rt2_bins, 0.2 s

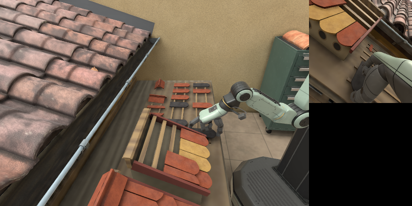R 545 -72 850, -1 0 -100, 94 -33 -1, 72, tips 19 7 148, 27 50 76, 4 146 145, -13 45 71. Base. Camera 862 491 1468, -10 -83 -55, -98 18 -10

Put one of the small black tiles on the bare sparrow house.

0 128 128 144 128 128 128 129 128 128 128 128 128 128 128 128 128 128 128 128 128 128 128
